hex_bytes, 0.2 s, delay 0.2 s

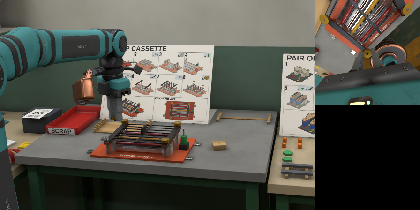R -148 467 1492, 1 100 0, 65 -1 -76, 23. Camera 598, -1 28 96, 100 4 0

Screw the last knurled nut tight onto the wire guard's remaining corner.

7F77FB812800800800FFF
